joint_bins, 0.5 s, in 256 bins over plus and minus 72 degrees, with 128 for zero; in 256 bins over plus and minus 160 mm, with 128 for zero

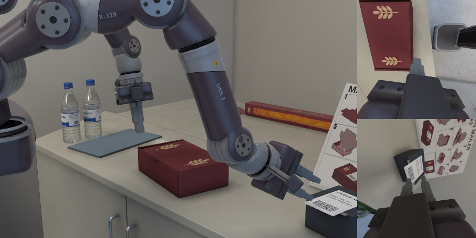R joints 31 57 11 94 -38 -43 -80, 604 -410 127, 85 -3 -53, 53 4 85, 26. L joints -6 32 21 95 25 31 -116, 474 98 149, 4 -22 -98, -98 17 -8, 0. Torso joints 879. Base. Camera -42 -1024 486, 48 84 -25, 87 -50 -1

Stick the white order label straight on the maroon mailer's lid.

134 135 128 123 113 115 134 71 128 128 128 128 128 128 128 1 128 128 128 128
